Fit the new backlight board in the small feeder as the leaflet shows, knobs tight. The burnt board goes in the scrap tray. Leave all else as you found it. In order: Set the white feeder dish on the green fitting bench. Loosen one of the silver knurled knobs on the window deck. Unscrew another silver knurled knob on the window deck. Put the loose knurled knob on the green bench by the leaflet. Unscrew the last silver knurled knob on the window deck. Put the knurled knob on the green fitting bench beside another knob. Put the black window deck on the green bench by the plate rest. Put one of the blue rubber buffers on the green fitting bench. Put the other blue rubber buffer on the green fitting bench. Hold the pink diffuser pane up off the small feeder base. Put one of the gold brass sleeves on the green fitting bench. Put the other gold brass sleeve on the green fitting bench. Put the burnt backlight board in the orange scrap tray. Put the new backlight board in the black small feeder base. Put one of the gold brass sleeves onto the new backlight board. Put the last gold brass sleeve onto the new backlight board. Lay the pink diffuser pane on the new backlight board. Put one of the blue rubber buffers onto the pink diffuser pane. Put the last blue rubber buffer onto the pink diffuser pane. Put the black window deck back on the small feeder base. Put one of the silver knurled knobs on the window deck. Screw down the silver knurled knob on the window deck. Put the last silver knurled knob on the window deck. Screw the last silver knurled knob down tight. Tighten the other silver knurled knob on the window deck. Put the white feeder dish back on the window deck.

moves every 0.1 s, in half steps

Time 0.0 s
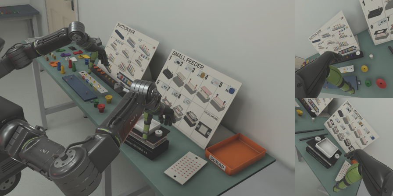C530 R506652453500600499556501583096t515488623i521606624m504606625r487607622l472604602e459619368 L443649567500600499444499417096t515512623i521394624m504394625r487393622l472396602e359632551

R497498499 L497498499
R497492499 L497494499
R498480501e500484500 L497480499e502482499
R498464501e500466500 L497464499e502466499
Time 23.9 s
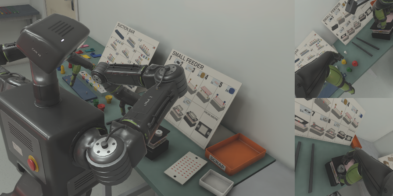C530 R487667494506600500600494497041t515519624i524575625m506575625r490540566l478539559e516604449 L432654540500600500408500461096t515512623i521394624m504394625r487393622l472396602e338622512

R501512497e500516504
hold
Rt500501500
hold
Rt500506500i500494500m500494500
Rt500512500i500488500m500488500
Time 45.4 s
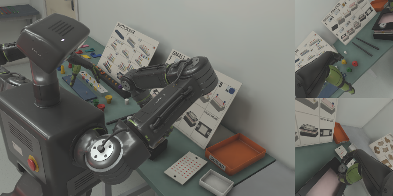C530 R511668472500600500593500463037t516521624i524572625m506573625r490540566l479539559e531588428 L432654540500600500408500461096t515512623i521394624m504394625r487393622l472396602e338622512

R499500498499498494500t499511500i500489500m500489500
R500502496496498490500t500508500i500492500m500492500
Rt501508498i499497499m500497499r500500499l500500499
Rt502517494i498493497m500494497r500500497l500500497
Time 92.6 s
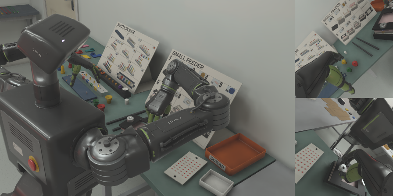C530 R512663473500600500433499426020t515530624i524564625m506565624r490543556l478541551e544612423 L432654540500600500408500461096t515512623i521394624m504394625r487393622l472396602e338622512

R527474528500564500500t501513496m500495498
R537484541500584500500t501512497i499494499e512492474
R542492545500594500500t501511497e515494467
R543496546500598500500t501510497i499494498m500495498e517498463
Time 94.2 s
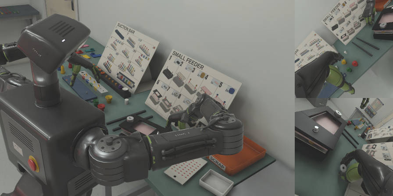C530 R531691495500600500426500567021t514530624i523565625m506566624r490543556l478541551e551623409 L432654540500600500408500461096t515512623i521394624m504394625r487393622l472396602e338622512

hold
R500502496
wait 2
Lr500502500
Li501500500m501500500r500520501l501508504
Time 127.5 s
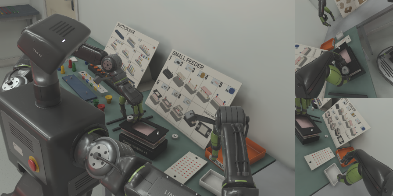C530 R554654429500600500529500596040t515519624i523574625m506574625r490540566l479540559e537624333 L484666493500600500422500563033t515477624i523429625m506429625r490460566l479461560e397604534

L498500501500592500500
L498500501500602500500e574536499
L498500501500610500500
L498498501500614500500e602516479
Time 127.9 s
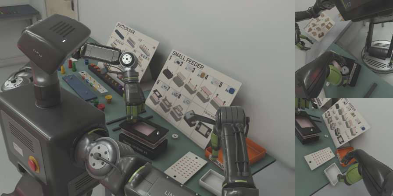C530 R554654429500600500529500596040t515519624i523574625m506574625r490540566l479540559e537625333 L484666493500600500485500599033t515477624i523429625m506429625r490460566l479461560e411613534

L498498501501616502500
L498498501503614501500e596502464
L498498501503604501500
L497498502503564501500
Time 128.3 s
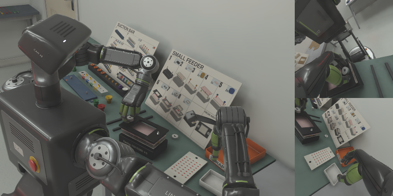C530 R554654429500600500529500596040t515519624i523574625m506574625r490540566l479540559e537625333 L484666493500600499555501584033t515477624i523429625m506429625r490460566l479461560e431615527

hold
L497500502
hold
hold
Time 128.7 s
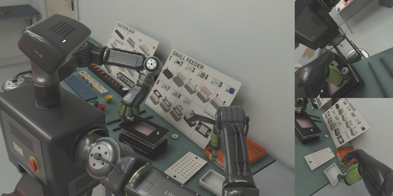C530 R554654429500600500529500596040t515519624i523574625m506574625r490540566l479540559e537624333 L484666493500600500569500572033t515477624i523429625m506429625r490460566l479461560e433615526

Lt500499500
L497498499500498500500t500495500i500504500m500504500
L497498499500496500500
L496498500500494500500t500495500i500504500m500504500
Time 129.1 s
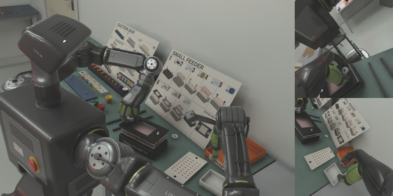C530 R554654429500600500529500596040t515519624i523574625m506574625r490540566l479540559e537624333 L484666493500600500568500573027t515474624i523432625m506432625r490460566l479461560e433615526

L496498500500488500500t500496500i500504500m500504500
L497498499500470500500t500495499i500502500m500501500e482496509
L497500499500448500500t502484495i499506498m500506498r500500498l500499498
L496500500501428497500t503474490i499510496m499511495r500500497l501500497e445498525
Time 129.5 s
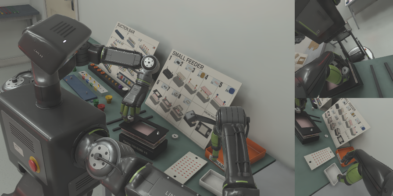C530 R554654429500600500529500596040t515519624i523574625m506574625r490540566l479540559e537625333 L484666493499600500550500586022t514471624i523435625m506434625r490460566l479461559e428615529

L494498499501414497500t504476491r500500497l501500497
L496498498499408498500t504474490i498511496m499512495r500500497l501499497e423490524
L496498498499406498500t504472488i498512496m500514494r500500497l501500498
L496498498499406498500t504472489i498513496r500500497l500500498e421480513
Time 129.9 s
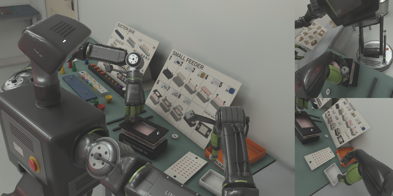C530 R554654429500600500529500596040t515519624i523574625m506574625r490540566l479540559e537625333 L484666493500600500496500600019t515469624i523436624m505434624r490460562l479460556e412613534

L498498497499406498500r500500497l500500498
L499498498499406498500l500500498
L497498499501408497500t504473489i498512496m500513495r500499497l500499498e447446490
L497498499501418497500t503474489m500512495l500499498e467428481
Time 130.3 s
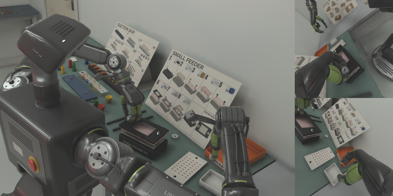C530 R554654429500600500529500596040t515519624i523574625m506574625r490540566l479540559e537625333 L484666493499600500432499574019t515469624i524436624m506435624r490460559l479460553e398605534

L497498499499430498500t503475490i498511496
L498498501500436500500t503476491r499499499l500499499e498424471
L498500501500438500500t502484495i498507498m499508497e507434472
L497500499500440500500r500499499l500499499e509474488
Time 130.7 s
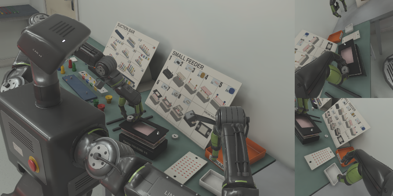C530 R554654429500600500529500596040t515519624i523574625m506574625r490540566l479540559e537624333 L484666493500600501405499531019t515469624i524436624m507434624r490459557l478459551e396590529

L498500501500440500500t502483495r500498499e509508504
L499500503500430500500t503479493i499510497m500511496e521534515
L499498503499416498500t503474490i498513496m500513495e542530511
L499498503501408497500t503473489i498514495m500514494
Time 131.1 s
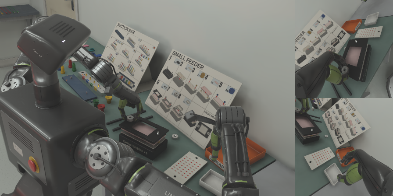C530 R554654429500600500529500596040t515519624i523574625m506574625r490540566l479540559e537624333 L484666493499600500402499483020t516469624i524435625m506434624r490457556l478458551e401594530

L500498504502406499500t502473489
L500498504500406500500e592474467
L499498506500406500500
L499498506500406500500e590480456
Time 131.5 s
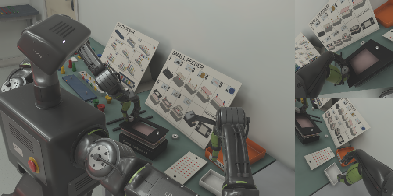C530 R554654428500600500529500596040t515519624i523574625m506574625r490540566l479540559e537625333 L484666492500600500441500419019t516470624i523436624m506435624r490457556l478458550e419590524

L497498507500404500500t501473489i498513496m499511495e584478450
L497498507500404500500
L497498507501406502500t500474490i498511497m500510496e564498458
L495498508501406502500
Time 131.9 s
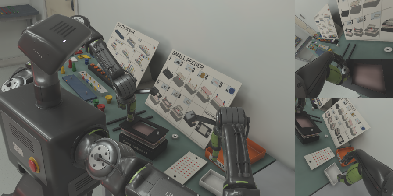C530 R554654428500600500529500596040t515519624i523574625m506574625r490540566l479540559e538624333 L485666492500600500507500400019t516470624i523437624m506436624r490457556l478458550e435588515

L494498506500406500500t500475490i499509497m500509496
L494498506500410500500t501476491m500508497e537496468
L493500504499416503500t501477492i499508498e530470453
L493498504498434501500i499507498m500507497e523452441
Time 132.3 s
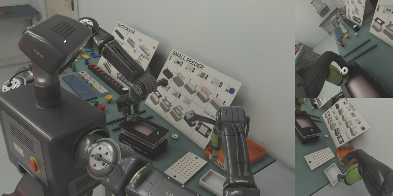C530 R554654429500600500529500596040t515519624i523574625m506574625r490540566l479540559e538624333 L485666493500600500566500425020t514472624i524438624m507436624r490457556l478458550e443587508

L493498504500464500500e511464460
Lt503477492i499506498e504486483
hold
hold
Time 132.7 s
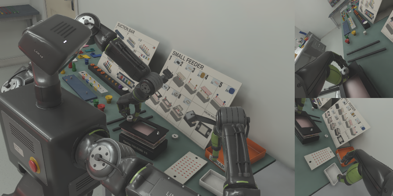C530 R554654428500600500529500596040t515519624i523574625m506574625r490540566l479540559e538624333 L485666493500600501577500436020t514472624i524438624m507436624r490457556l478458550e444582503

L495498503498514501500t502487497i499503499m500504499
L495498503498532501500t500499500i500501500m500501500
L495498503498564501500t499502500i500498500m500498500
L494500501498596501500t499503499i500496500m500495500
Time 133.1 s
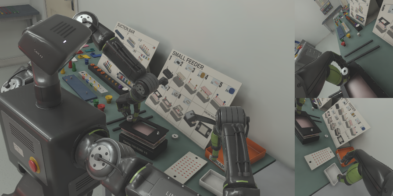C530 R554654429500600500529500596040t515519624i523574625m506574625r490540566l479540559e538624333 L484666493500600501559501419024t515475625i524438624m507436624r490457556l478458550e442580504

L494500499497612502500t499502499i500495500m500495500
L496500498497614502500m500497500e441500548
L498498497498614501500
L498500497497614499500t499499500i500499500
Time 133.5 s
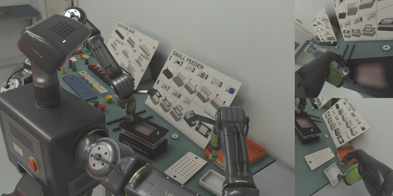C530 R554654429500600500529500596040t515519624i523574625m506574625r490540566l479540559e538624333 L484666493499600500480500402031t514478624i524433624m507431624r490457556l478458550e430580513

L498498497497614499500t500500501i500498500r500501502l500501501
L498500497498614501500i500498501m500499501r500502506l501502505e397522554
L498500497500610500500t501500500i500498501r500501504l500502504
L496498498499604498500i500498501m500499501r500503504l500500504e406528534
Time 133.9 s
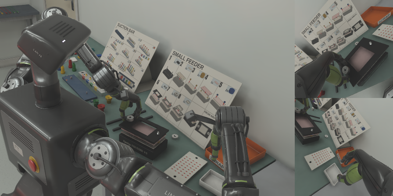C530 R554654429500600500529500596040t515519624i523574625m506574625r490540566l479540559e537624333 L484666493499600500420499440032t514478625i524431625m507430625r490459560l478460554e409584524

L496498498497590499500m500499500r500502504l500501504
L497498499497572499500l501501504
L498498501497562499500
L498498501499560498500r500500502
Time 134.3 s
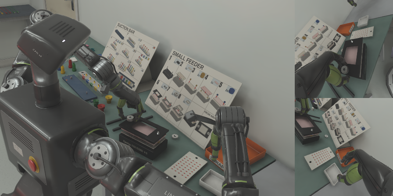C530 R554654429500600500529500596040t515519624i523574625m506574625r490540566l479540559e537625333 L484667493499600500400499504033t514477624i524429626m507429625r490461564l479461559e398587527

L501496502499560498500l500500501e484538519
L499498503500560500500r500499501e487572532
L498498501500560500500r500499501e493590535
L498498501499564498500e505594530
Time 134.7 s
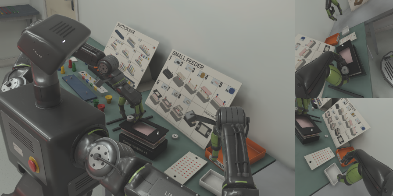C530 R554654429500600500529500596040t515519624i523574625m506574625r490540566l479540559e537625333 L484666493499600500411499546033t514477624i524429626m507429625r490460566l478461560e395600533

L498498501500576500500e522598524
L497500502500590500500e546590514
L498500501500600500500
L498498501500608500500
